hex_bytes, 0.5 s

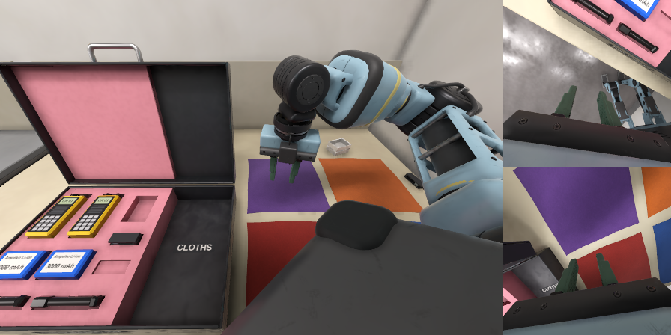R 75 288 289, -1 100 0, 98 1 -20, 35. L -377 264 -83, 0 100 1, 97 0 26, 40. Base. Head -40 42. Camera 429, 0 67 74, 100 0 0

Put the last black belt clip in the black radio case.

9FFAF48277F981EC64AEA800800800800800800A39800800800800800
